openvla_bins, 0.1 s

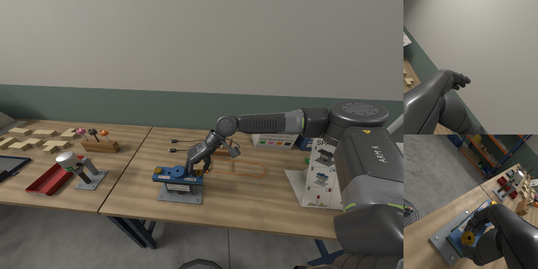R -11 147 532, 0 79 61, -97 16 -20, 21, tips 14 29 124, 23 64 125, 6 64 125, -10 43 56, -22 42 51. L -264 -131 135, 50 -48 73, 84 47 -27, 96, tips 15 12 123, 21 -106 124, 4 -106 125, -13 -107 122, -28 -104 102. Base. Head -15 38. Camera 1432, 1 -78 -63

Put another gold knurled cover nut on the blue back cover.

128 129 129 128 128 128 15 128 128 128 128 128 128 128 128 128 128 128 128 128 128 128 128 128 128 128 128 128 255 128 128 128 128 128 128 128 128 128 128 128 128 128 128 128 128 128 128 128 128
